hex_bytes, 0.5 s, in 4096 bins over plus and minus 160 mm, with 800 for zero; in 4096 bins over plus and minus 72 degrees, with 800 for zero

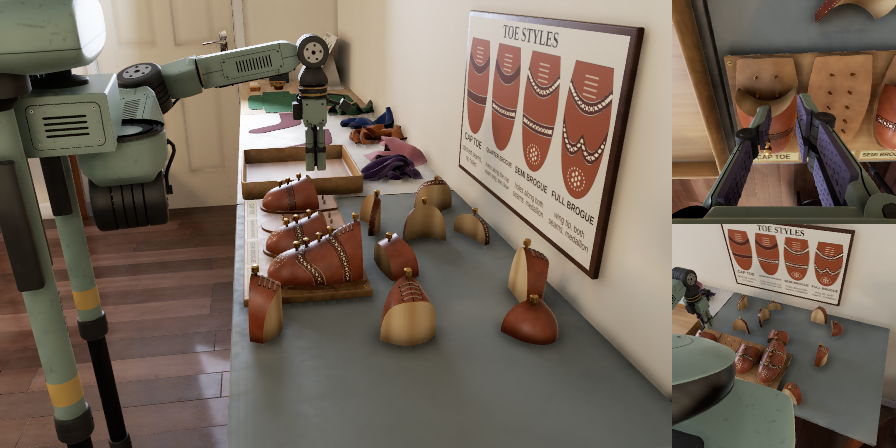R -54 375 1271, 0 100 0, 11 0 -99, 26. Base. Camera 1312, -1 39 92, 100 1 0

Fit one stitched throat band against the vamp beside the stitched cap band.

CEAB557C97FF7FE95FC7F800800800
